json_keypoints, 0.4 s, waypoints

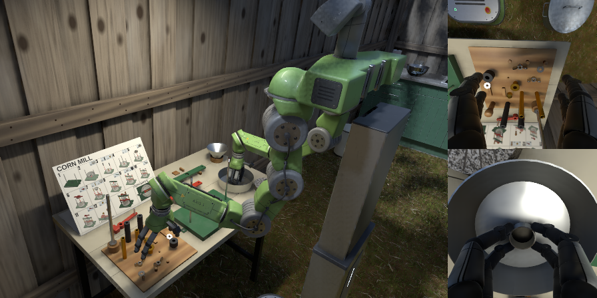R 533 -239 17, 0 0 -100, -25 97 0, 27, tips 19 -21 145, 18 22 145, -18 22 146, -18 -21 145. L 380 407 129, 14 0 -99, 0 100 0, 126, tips 18 74 147, 18 -74 147, -18 -74 147, -18 74 147. Base. Camera -283 918 932, 55 -70 -46, -76 -65 7
{"right": {"points": [533.2, -238.5, 137.3, 539.3, -261.2, 17.3, 527.4, -215.9, 17.3], "thumb": [19.0, -20.9, 145.3], "index": [18.4, 21.9, 145.4], "middle": [-18.4, 21.9, 145.5], "ring": [-18.4, -21.2, 145.5]}, "left": {"points": [362.9, 407.1, 247.8, 380.0, 480.3, 129.1, 379.4, 334.2, 128.8], "thumb": [18.4, 74.0, 146.6], "index": [18.4, -74.1, 146.5], "middle": [-18.4, -74.1, 146.5], "ring": [-18.4, 74.1, 146.5]}, "base": [0.0, 0.0, 0.000]}

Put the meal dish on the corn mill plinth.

{"right": {"points": [623.3, -164.1, 237.5, 627.5, -179.8, 117.5, 619.3, -148.7, 117.4], "thumb": [18.5, 2.7, 134.2], "index": [18.4, -13.5, 127.0], "middle": [-18.4, -14.3, 127.1], "ring": [-18.4, 13.8, 127.5]}, "left": {"points": [362.7, 407.2, 247.8, 379.9, 480.4, 129.1, 379.3, 334.3, 128.8]}, "base": [0.1, 0.1, 0.000]}
